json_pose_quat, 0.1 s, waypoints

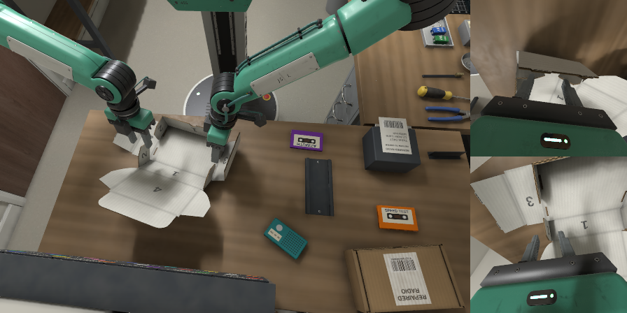R 558 -155 104, 22 -5 -97, 25 97 0, 40. L 559 67 81, 23 -17 -96, 96 -14 26, 58. Base. Camera 857 179 752, -38 -9 -92, -10 99 -5
{"right": {"position": [0.558, -0.155, 0.104], "rotation": [0.112, 0.126, 0.986, -0.013], "gripper": 0.040}, "left": {"position": [0.559, 0.067, 0.081], "rotation": [0.141, 0.754, 0.640, 0.034], "gripper": 0.058}, "base": [0.000, 0.000, 0.000]}

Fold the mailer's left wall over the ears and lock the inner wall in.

{"right": {"position": [0.570, -0.159, 0.075], "rotation": [0.105, 0.126, 0.986, -0.013]}, "left": {"position": [0.559, 0.068, 0.080], "rotation": [0.141, 0.754, 0.641, 0.036]}}
